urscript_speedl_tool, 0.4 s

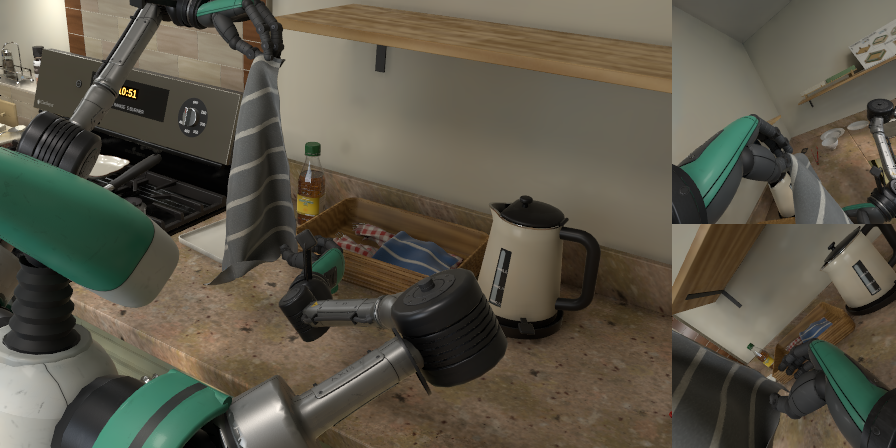R -38 548 1090, -54 9 84, 84 1 54, 36, tips 15 22 124, 21 72 126, 4 74 125, -12 73 122, -27 75 109. L -102 234 1118, 55 72 -41, -72 67 20, 0, tips 14 -46 121, 22 -58 125, 4 -55 123, -13 -53 122, -27 -55 110. Base. Camera 1638, 2 42 91, 100 -4 0

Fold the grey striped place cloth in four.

speedl(in_tool([-0.001, 0.001, 0.006, 0.00, 0.00, 0.00]), a=5) # right
rq_move(167) # right
set_thumb([-0.001, 0.006, 0.000]) # right
set_index([0.000, -0.001, 0.000]) # right
set_middle([0.000, -0.005, -0.001]) # right
set_ring([0.000, -0.005, 0.000]) # right
set_little([0.000, -0.006, 0.000]) # right
speedl(in_tool([0.000, 0.000, 0.000, 0.00, 0.00, 0.00]), a=5) # left
rq_move(255) # left
set_thumb([0.000, 0.000, 0.000]) # left
set_index([0.000, 0.000, 0.000]) # left
set_middle([0.000, 0.000, 0.000]) # left
set_ring([0.000, 0.000, 0.000]) # left
set_little([0.000, 0.000, 0.000]) # left
set_base([0.000, 0.000, 0.000])
